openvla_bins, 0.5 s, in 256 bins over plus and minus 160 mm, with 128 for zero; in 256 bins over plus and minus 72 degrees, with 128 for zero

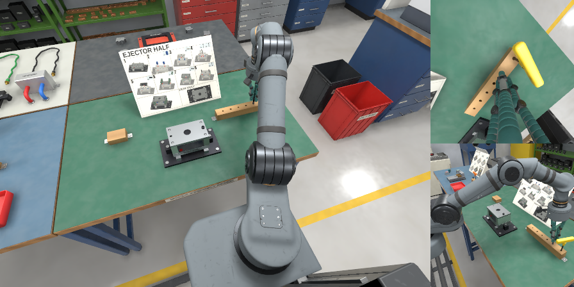R 188 -221 971, 7 55 84, 99 -15 2, 12. Base. Camera 748, 0 -57 -82

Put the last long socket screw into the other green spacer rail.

124 109 98 128 128 128 14 128 128 128
